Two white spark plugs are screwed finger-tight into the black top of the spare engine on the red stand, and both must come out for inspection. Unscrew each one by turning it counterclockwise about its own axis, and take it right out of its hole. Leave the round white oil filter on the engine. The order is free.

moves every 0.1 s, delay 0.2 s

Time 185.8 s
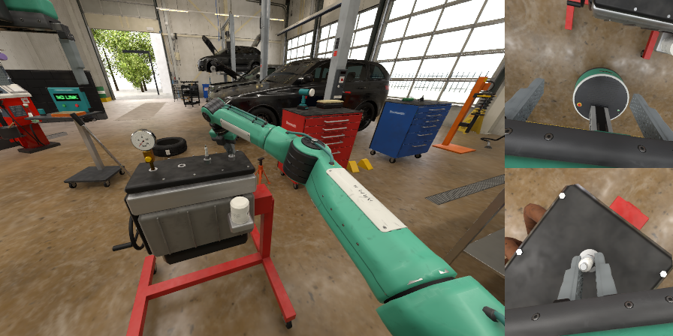C529 R476575427515590541594500466016e537546345 L400504338500600500594501533110e401485252

R501497497500459500500
R502497497500459500500
R502497498500460500500
R502497498500460500500
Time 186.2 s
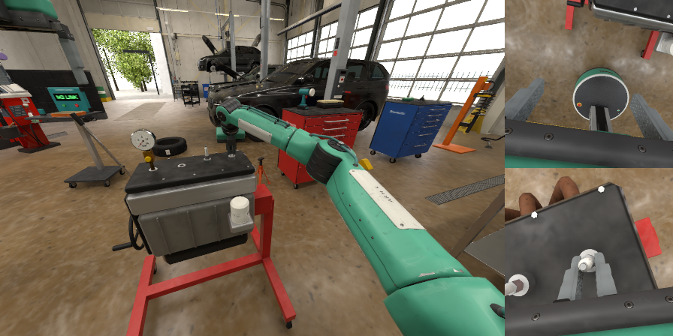C529 R476575427490590543597500523016e553550348 L400504338499600500594501533110e400485251

R502497498500459500500e500505501
R503497498500459499500
R502498498500461500500
R502498499500464500500
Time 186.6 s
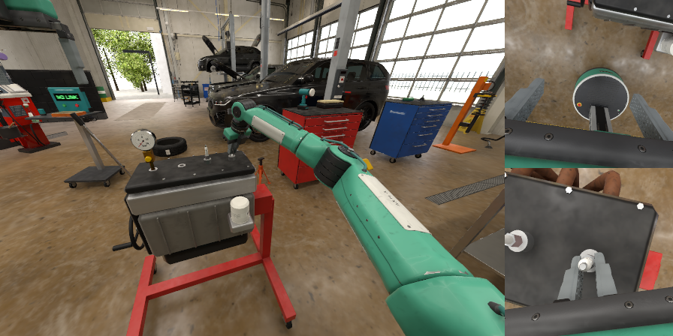C529 R476575427467590529568501574016e558553349 L400504338499600500594501533110e401485251

R502499499501470500500
R502499499501477500500
R502499499501486500500
R502499499500493500500
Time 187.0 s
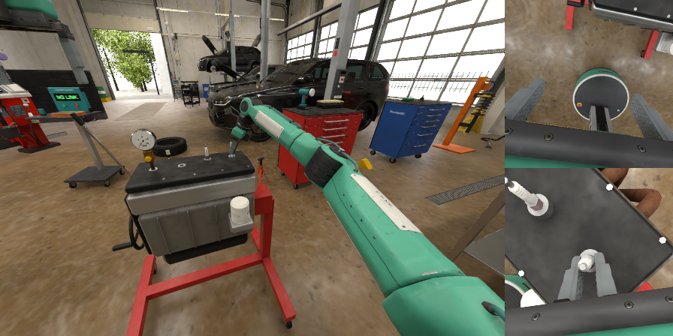C529 R476575427457590509522501598016e550553349 L400504338499600500594501533110e401485252

hold
hold
hold
R502499499500503500521
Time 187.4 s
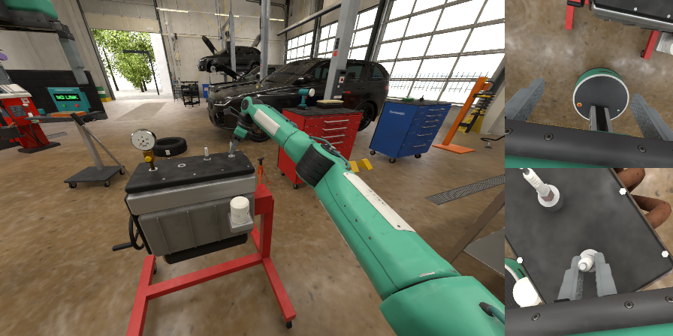C529 R476575427456590503508500600016e545552348 L400504338499600500594501533110e401485252

R503499499500506500500
R503498499500516500500
R502497498500526500500e524503503
R502497497500538500500
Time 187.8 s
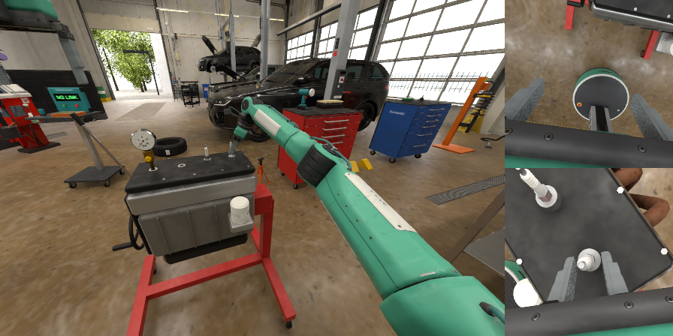C529 R476575427456590505512500599037e547552348 L400504338499600500594501533110e401485252

R501497496500547500500
R499498496500552500500
R498498498500554500500
R498499498500555500500e475486498
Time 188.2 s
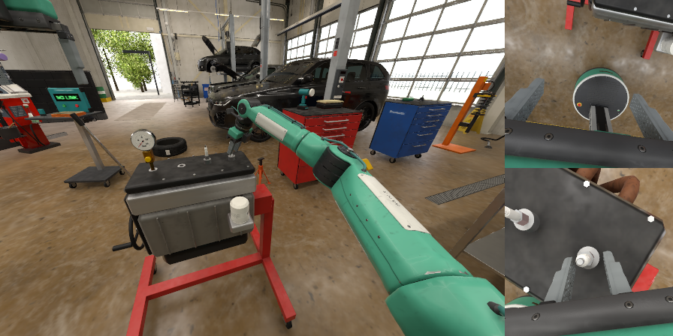C529 R476574427465590526560500580037e558553349 L400504338499600500594501533110e400485252

R499500499500555500500
R499499499500554500500
R499500499500551500500
R500500500500543500500
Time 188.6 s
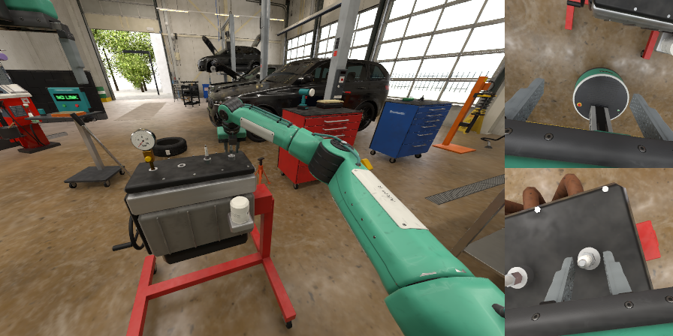C529 R476574427494590544599500513037e551548348 L400503338499600500594501533110e401485252

R501501500500533499463
R502501499500521500500
R502500498500510500500
R501500499500502500500
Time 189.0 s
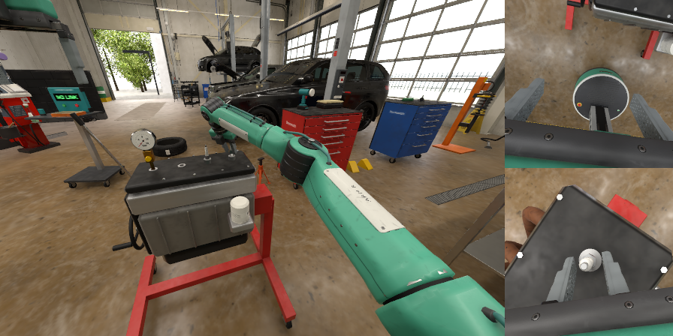C529 R476574427521590538587500451022e530546344 L400503338499600500594501533110e401485252

R501500499500497500500
R501499498500489500500e515499505
R501499498500482500500
R501498498500473500500
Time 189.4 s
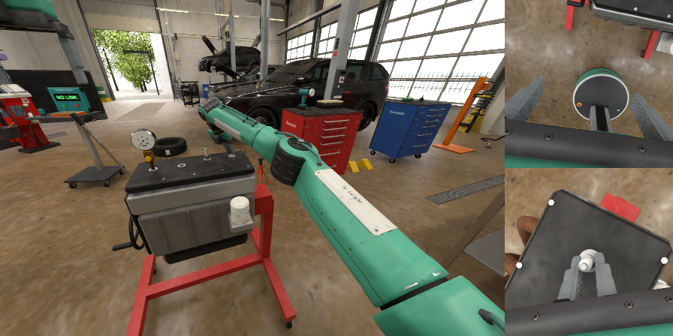C529 R476575428524590537583500445016e526546342 L400503338499600500594501533110e401485252

R501498497500467500500
R501498497500462501500
R501498497500460500500e535506505
R501498497499459500500
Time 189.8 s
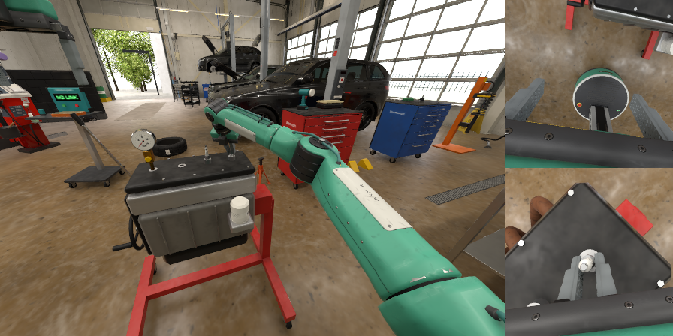C529 R476575427506590544599500485016e546548347 L400504338499600500594501533110e400485251

R502498497499460500500
R502498497500460500500
R502498498500460499500
R502498498500459499500
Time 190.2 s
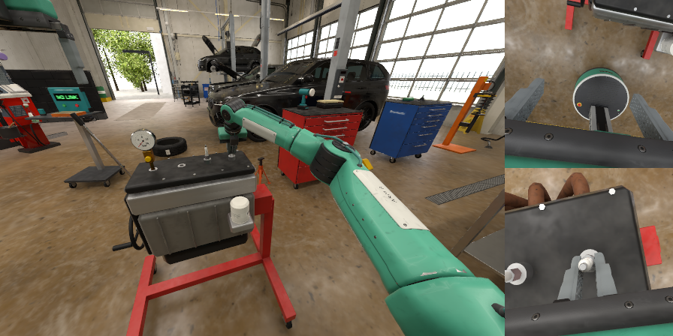C529 R476575427483590541593501537016e555550348 L400504338499600500594501533110e400485251

R503498498500460500500
R502498498500461500500
R502498499500464500500
R502499499501470500500
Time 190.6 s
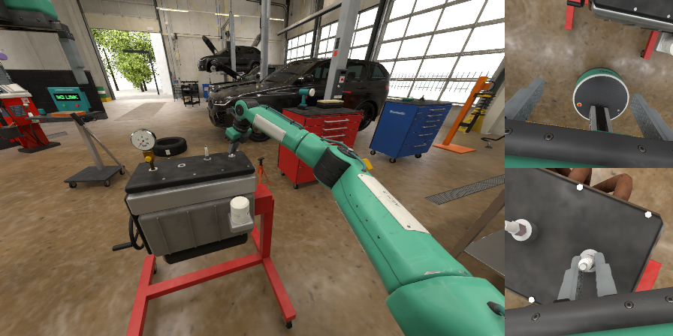C529 R476575427463590524556500583016e557554349 L400504338499600500594501533110e401485251

R502499499501477500500
R502500499500486500500
R502500499500494500521
R502500499501500500500
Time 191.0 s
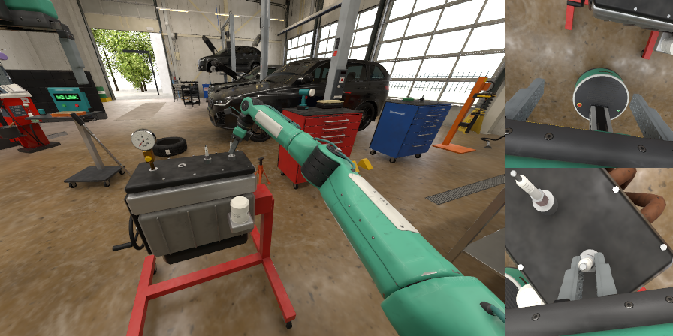C529 R476575427456590506514500599016e548553348 L400504338499600500594501533110e401485252

R503499499500506499500
R502498498500516500500e515502503
R501497497500526500500
R502497497500538500500 L501499498
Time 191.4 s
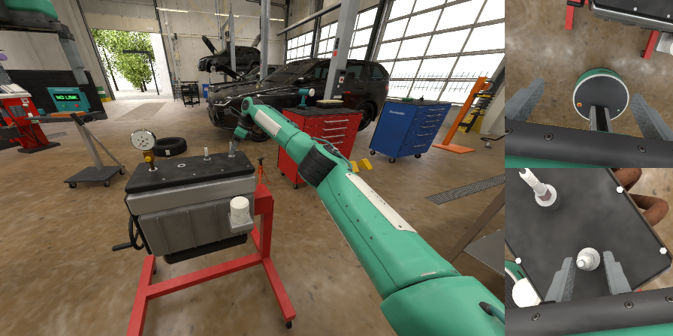C529 R476575427457590505512500599037e547553348 L400504338499600500594501533110e400485252

R501497497500547500500e519497500
R500498497500552500500
R499498498500554500500
R498499498500555500500
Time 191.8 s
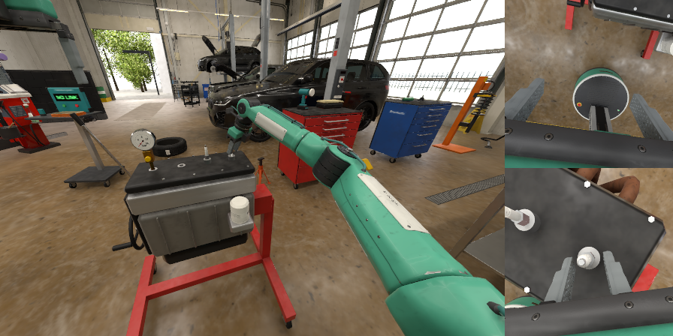C529 R476574427465590526560500580037e558553349 L400503338499600500594501533110e400485252

R498499499500555500500e462486496 L499500499
R499500499500554500500
R500500499500551500500
R501501500500543500500
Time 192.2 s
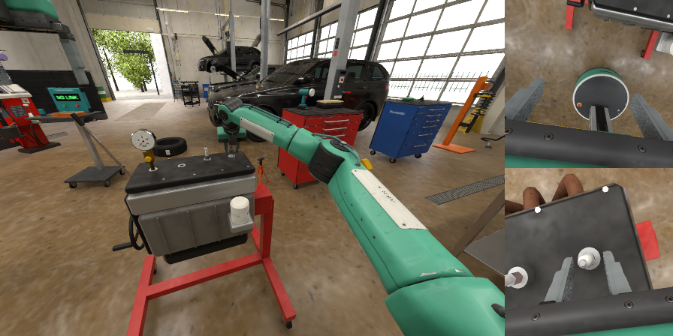C529 R476574427499590544600500503037e546547347 L400504338499600500594501533110e400485252

R501501500500533500463
R502501499500521500500
R501500498500510500500
hold
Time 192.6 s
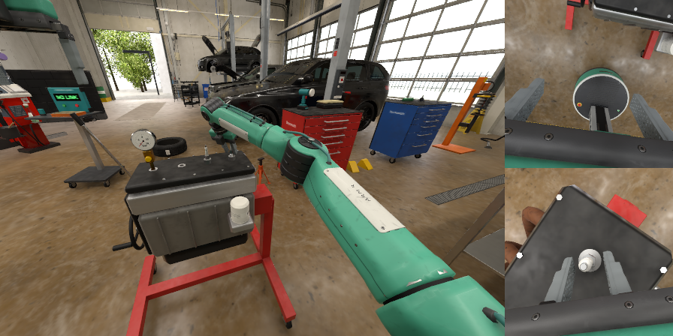C529 R476575427521590538587500451029e530546344 L400504338499600500594501533110e401485252

R501499499500497500500
R501499499500489500500
R501498498501481500500e526499509
R501498498501473500500
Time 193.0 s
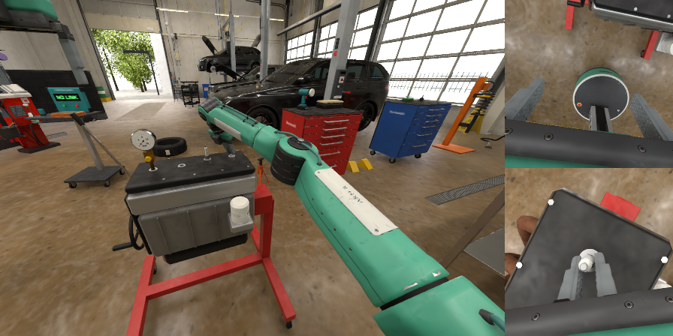C529 R476575427524590536583500445016e526545342 L400504338499600500594501533110e400485252

R501498498500467500500
R501497498500462500500
R501497497500460500500
R502497497500459500500
